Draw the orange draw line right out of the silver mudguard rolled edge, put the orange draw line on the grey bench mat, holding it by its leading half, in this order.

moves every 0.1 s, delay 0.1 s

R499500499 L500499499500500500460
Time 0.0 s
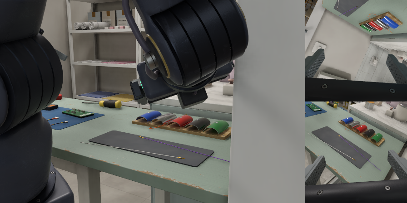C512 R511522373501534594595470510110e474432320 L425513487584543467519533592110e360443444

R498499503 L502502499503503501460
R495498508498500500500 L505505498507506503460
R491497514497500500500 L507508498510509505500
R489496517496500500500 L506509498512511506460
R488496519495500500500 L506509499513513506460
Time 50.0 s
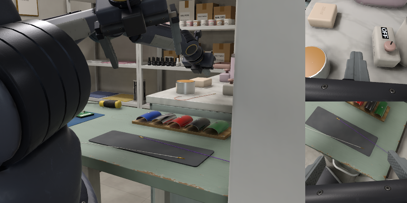C512 R497511394519577560598479496110e423441319 L555537548546553571584500446000e468491458

R499500501500499500500 L493499504 B499501495
R499499502500499500500 L491498505500499500500 B499501493
R499499502500498500500 L490498505500498500500 B499501492
R499500502 L489499505500498500500 B499502491
R498500503501498500500 L487499507500498500500 B499502490
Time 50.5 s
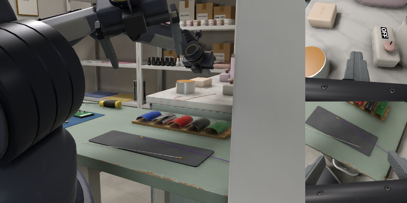C512 R498511394519578560598479496110e423440320 L555537548546553571584500446000e468490458

R498499504501498500500 L486499509500498500500 B498502489
R499499504500497500500 L485499509500497500500 B498502488
R498499504500497500500 L483498509500497500500 B498502487
R498499505500497500500 L483498510500497500500 B498503486
R498499505500497500500 L482499511500497500500 B498503485
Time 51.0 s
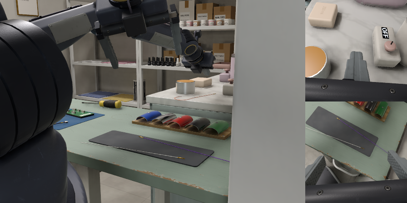C512 R497511394519577561598480496110e423439320 L555537548546553571584500446000e469487459

R498500506500497500500 L480498513501497500500 B498503483
R498500506500497500500 L479500513500496500500 B498503483
R498499506500496500500 L478499513500496500500 B498503482
R497499507500496500500 L476498515500496500500 B498503481
R497500507500496500500 L477498514500496500500e489495508 B497503481
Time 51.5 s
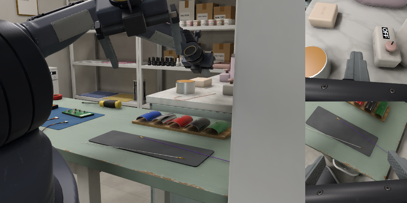C512 R498511394518578560598480496110e423437322 L555537549546553572584500446000e470484459

R497499507501496500500 L476498515500496500500e489495508 B497504480
R497499508501496500500 L474499516500496500500 B497504479
R498499508500496500500 L473499517500496500500 B497504478
R498499508500495500500 L473499517500495500500 B497504477
R497499508500495500500 L473498517500495500500 B497504477
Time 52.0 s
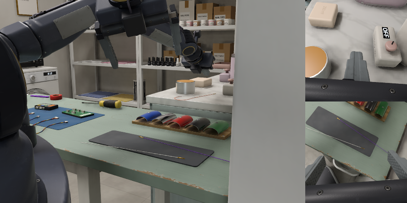C512 R497511394519578560598480496110e423435324 L555537549546553571584500446000e470480460

R497499509500495500500 L472499518500495500500 B497504477
R497500509500495500500 L470499519500495500500 B497504476
R497499509501495500500 L471498518501495500500 B497504475
R497499509501495500500 L470498518501495500500 B497504475
R497499509500495500500 L470499519500495500500 B497504475
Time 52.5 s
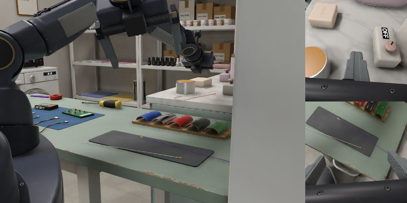C512 R498511394518577561598480496110e423434326 L555537549546553572584500446000e473477459

R496500509500495500500 L469498520500495500500 B496505475
R496500509500495499500 L469500519500495501500 B496505475
R497499509500495500500 L469498519500495500500 B497504475
R497499510500495500500 L469498519500495500500 B497504474
R498499509501495500500 L470499519500495500500 B497505475
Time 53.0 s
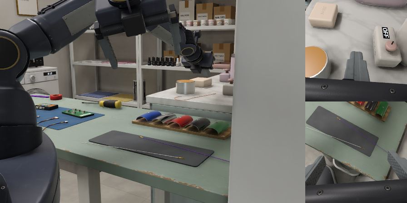C512 R497511394518578560598480497110e421433330 L555537549546553571584500446000e476473458

R496499509501495500500 L470498519500495500500 B497505475
R496499510500495500500 L468499520500494500500 B497504475
R497500509500495500500 L470499519500495500500 B496504475
R497500508500495500500 L470498518500495500500 B496504475
R496499510500495500500 L470498519500495500500 B497504475
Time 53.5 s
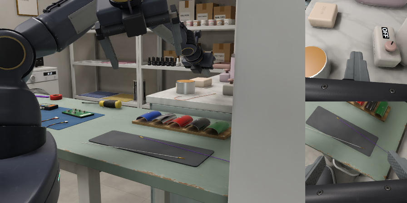C512 R498512394518577560598480496110e420433333 L555537549546553571584500446000e479471457

R497499509500495500500 L471498519501495500500 B497504476
R497499509501495500500 L472499518500495500500 B497505476
R497499509501496500500 L472499517500495500500 B497505477
R497499509500496500500 L471498518500495500500 B497504477
R497499508500496500500 L473499517500496500500 B497503478
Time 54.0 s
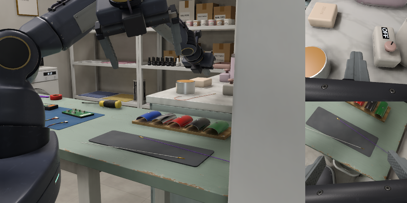C512 R498511394518577561598480496110e419433337 L555537549546553571584500446000e482469455

R496499507500496499500 L475498515500496500500 B497503479
R497500507500496499500 L475499515500496500500 B497504480
R497500508500496500500 L475498516500496500500 B497504480
R497499508500496500500 L476499515500496500500 B498503481
R498499506500496500500 L478499513501496500500 B498503482
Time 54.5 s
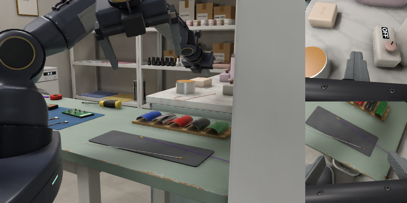C512 R497511394519578560598479496110e417434341 L555537549546553571584500446000e484467454

R498499505501496500500 L480498512501496500500 B498503482
R497499506501497500500 L480499512500497500500 B498503483
R497499506500497500500 L479498513500497500500 B498503484
R497499506500497500500 L481498511500497500500 B498503485
R498499505500497500500 L483499510500497500500 B498502487
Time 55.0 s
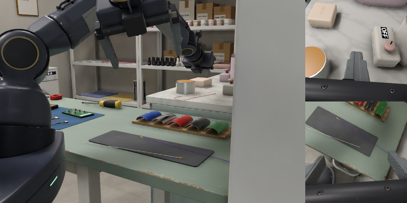C512 R498511394519577560598479496110e416434343 L555537548546553571584500446000e487466452

R498499504500498500500 L485499509500497500500 B498502488
R498500503500498500500 L485498509 B498502488
R497499504500498500500 L487498508500498500500 B498502489
R498499503500498500500 L488499507500498500500 B499502491
R498499502 L490499505500498500500 B499501492
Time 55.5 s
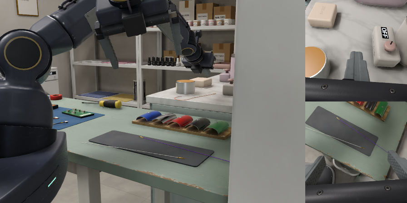C512 R497511394519578560598480496110e416435345 L555537548546553571584500446000e488465452

R498500502501499500500 L491499505 B499501493
L492498503 B499501494
R498499501500499499500 L493498503500499499500 B500501496
R499499501 L495499502 B500501497
R499499500500499500500
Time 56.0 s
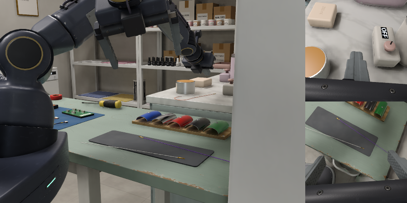C512 R497511394519577560598479496110e415435346 L555537549546553571584500446000e489465452

L498498500
hold
hold
hold
L495503496496501503518
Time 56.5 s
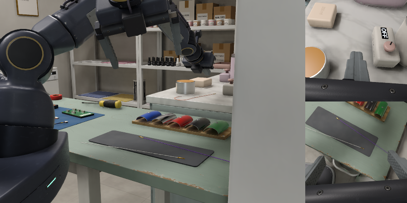C512 R497511394519577561598479496110e415435346 L555537549546553571584500446000e489465452

L492505493492503507500
L490503493490504509500e462494536
L491503492489505510500e471500528
L493506490487505511500
L492506491487505511500
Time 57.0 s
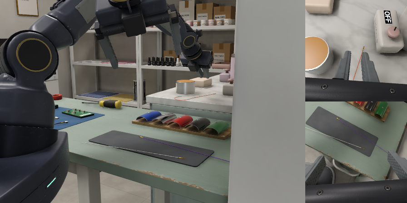C512 R497511394519577561598479496110e415435346 L552540546541570559581502441018e476462464

L492507491486506512500
L492507491487506512500
L492506492487505511500
L491506492487505511500
L491506492487505511500
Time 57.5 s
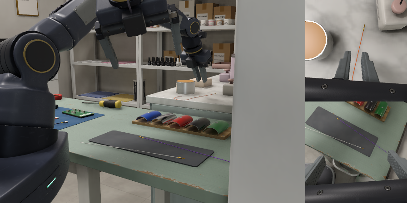C512 R498511394519577561598479496110e415435346 L548544541529589536574503433018e472469473

L491507492487505512500
L491508493488504511500
L491508493489504510500
L490508493490504508500
L491509494493503506500
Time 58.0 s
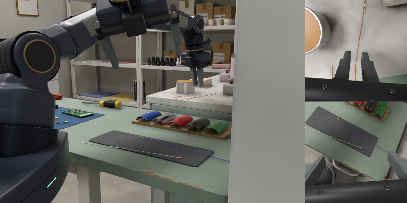C512 R498511394519577561598479496110e415435346 L544548538512598512567501426018e478483477

L493506496496501504500
hold
hold
hold
hold
L500506498500501501496
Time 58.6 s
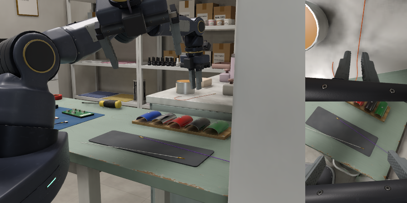C512 R497511394519577561598479496110e415435346 L542551537508599507566500425018e482491477

L501512497499501501500
L501516497499501502500
L500513498499502502500
L499511497
L498508498
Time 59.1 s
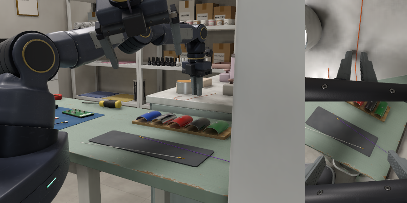C512 R498511394519577561598479496110e415435346 L543557536505600505564500423014e485499477

hold
hold
L499500499
hold
L499500499500500500500
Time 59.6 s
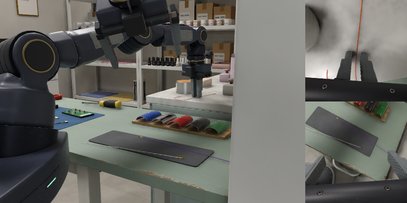C512 R497511394519577561598479496110e415435346 L543559536505600505564500423014e485499477

hold
hold
L499500499500500500496
hold
L499500499500500500496
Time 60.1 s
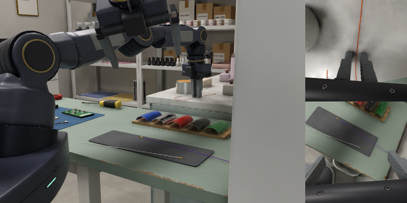C512 R497511394519577561598479496110e415435346 L543559536505600504564500423013e486501477

L499500499500500500497
hold
hold
L499500498500500499497
hold
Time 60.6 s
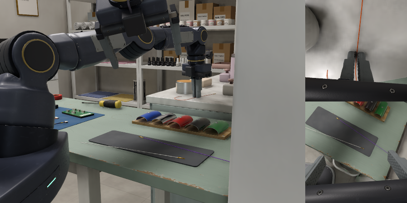C512 R498511394519577561598479496110e415435346 L543559536505600504564500423002e487503476

hold
L498498498
L498496498500500500497
L498491497
L497488496
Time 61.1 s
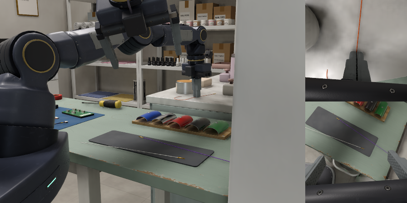C512 R498511394519577561598479496110e415435346 L543558536505600504564500423000e485500477

L495485494
L494485494
L496489495
hold
hold
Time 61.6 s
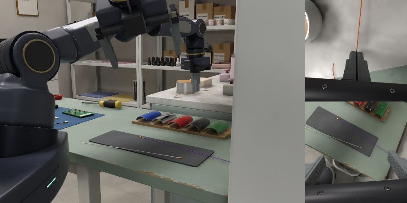C512 R497511394519577561598479496110e415435346 L542552534505600504564500423000e482490477

hold
hold
L496493495
L493488491501500500500
L490484486501500499500
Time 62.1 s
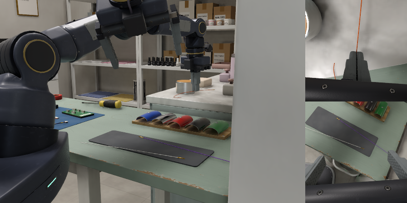C512 R498511394519577561598480496110e415435346 L541551533505600504564500423000e481488477

L487484481501501499500
L484483475501503498500
L481484470501506498500
L478485465501510499500
L476487461501512499500e468462485
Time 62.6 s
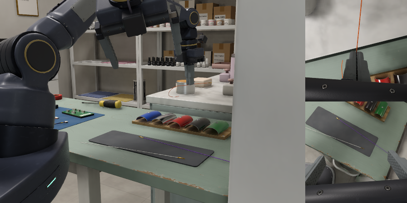C512 R497511394519577561598480496110e415435346 L533543521508599506559500419000e469466473

L475489460500514499500
L474491460500515499500
L474493459500516499500
L474495458500518499500
L474496458500519499500
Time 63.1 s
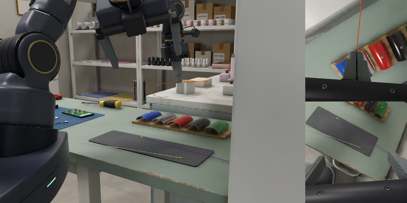C512 R498511394519577561598480496110e416435346 L521539499512599505535500406000e453448463

L475497458500519500500
L475499459499518500500
L475500460499518500500
L474501459500519501500
L475502457500519501500
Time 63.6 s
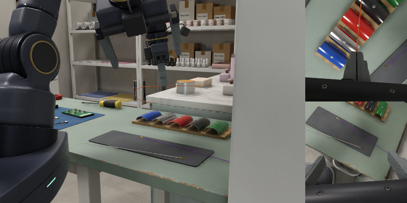C512 R497511394519577561598480496110e416435346 L508538478514599500501500400000e442437450

L475505457500518501500
L475507459500517502500
L475509459500516502500
L476511460500515502500
L477515463500513502500
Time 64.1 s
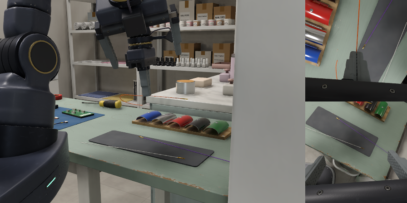C512 R497511394519577561598479496110e416435347 L495542455511599497469501405000e434432438

L480517468500510502500
L484518474500507502500
L487520478501505502500
L491519485
L494516490500501501500
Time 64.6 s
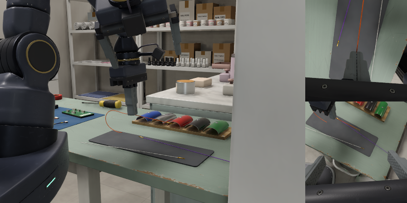C512 R497511394519577561598479496110e416435347 L486553441507600497455500411000e434432438

L497509495
hold
hold
hold
hold
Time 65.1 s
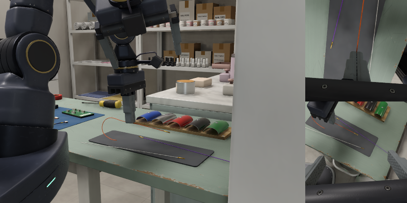C512 R497511394519577561598479496110e416435347 L485556439506600497455500411000e437433442

hold
hold
hold
hold
hold
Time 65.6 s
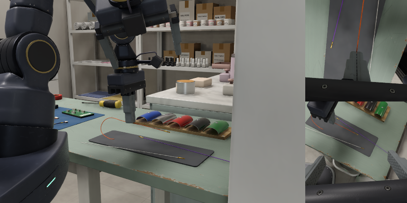C512 R497511394519577561598479496110e416435347 L485556440506600497455500411000e437433442

hold
hold
hold
hold
hold
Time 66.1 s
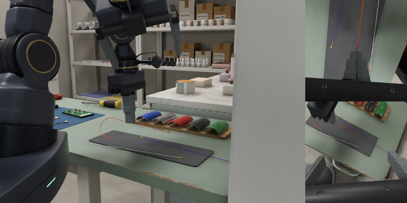C512 R497511394519577561598479496110e416435347 L485556440506600497455500411000e437433442

hold
hold
L500505501500501500500
L501511502500503500500
L502515504500506500500
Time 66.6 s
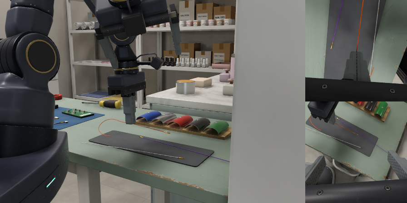C512 R497511394519577561598479496110e416435347 L486558440506600497454500411000e438434443

L503515505500507500500
L504514506500507500500e512511520
L503513506501507500500e510511518
L503512505501506499500e510510515
L502512503500504499500
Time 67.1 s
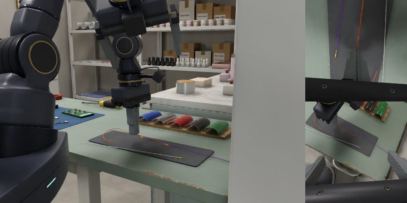C512 R497511394519577561598479496110e415435347 L488566443505600496443500418000e445439453

L501510502500502500500
L500507501
L500503500
hold
hold
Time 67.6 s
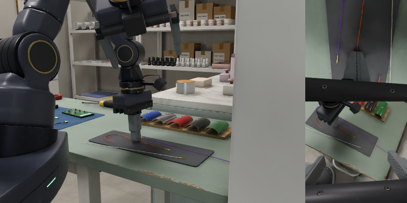C512 R497511394519577561598479496110e415435347 L488570444505600496441500420000e449443458

hold
hold
hold
L499499499500501500500
hold
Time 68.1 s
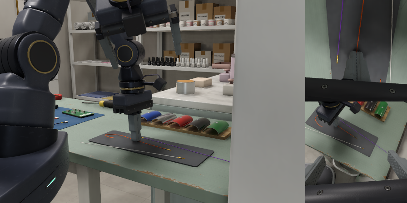C512 R497511394519577561598479496110e415435347 L488570444505600496441500420000e449443458

hold
hold
hold
hold
hold
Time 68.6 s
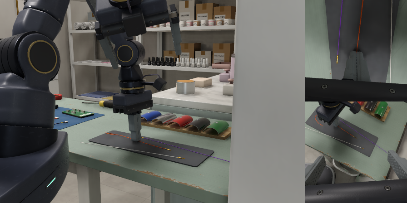C512 R497511394519577561598479496110e415435347 L488570444505600496440500420000e449443458

hold
hold
hold
L499500500500500500518
hold
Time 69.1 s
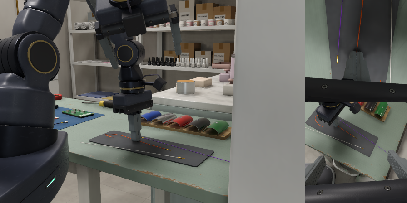C512 R497511394519577561598479496110e415435347 L488570444505600496440500420000e449443458

hold
hold
hold
hold
L499496499
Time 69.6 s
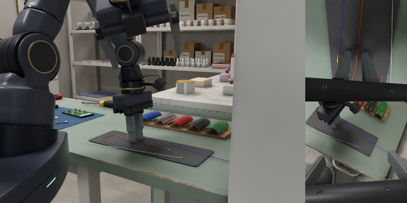C512 R497511394519577561598479496110e415435347 L488570444505600496440500420018e449443458

L499490499
L500483500499498498512
L500475500497494494500
L499471501495492491530
L499470503494491490500
